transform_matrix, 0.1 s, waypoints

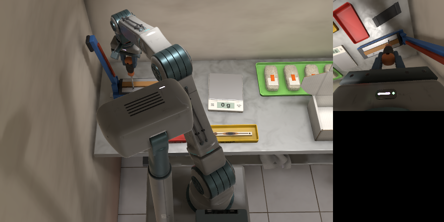R 551 288 1100, 2 1 -100, 29 96 1, 31. Base. Camera -448 110 2315, 54 2 -84, 0 -100 -3
matrix: -0.956 0.293 0.019 0.551 0.294 0.956 0.006 0.288 -0.016 0.011 -1.000 1.100; gripper: 0.031
base: 0.000 0.000 0.000

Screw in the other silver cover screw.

matrix: -0.477 0.879 0.008 0.551 0.879 0.477 0.011 0.290 0.006 0.012 -1.000 1.092; gripper: 0.022
base: 0.000 0.000 0.001
